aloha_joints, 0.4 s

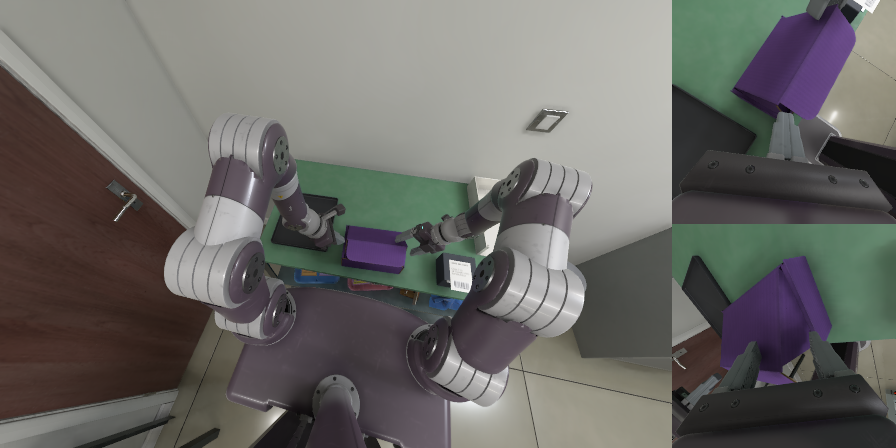R joints 13 33 34 98 -121 -38 -54, 404 -146 993, 1 54 -84, -23 -82 -53, 68. L joints 0 6 49 118 105 30 13, 346 84 1037, 23 -48 -85, -90 -43 0, 0. Torso joints 848. Base. Camera 8 16 1708, 51 12 -85, 23 -97 0
[0.005, 0.102, 0.856, 2.063, 1.826, 0.515, 0.219, 0.00, 0.226, 0.574, 0.599, 1.708, -2.117, -0.669, -0.938, 0.73, 0.848, 0.000, 0.000, 0.000]

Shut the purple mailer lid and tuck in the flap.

[-0.383, 0.026, 0.886, 2.020, 2.116, 0.414, 0.353, 0.00, 0.194, 0.572, 0.573, 1.720, -2.163, -0.621, -0.855, 0.72, 0.848, 0.000, 0.000, 0.000]
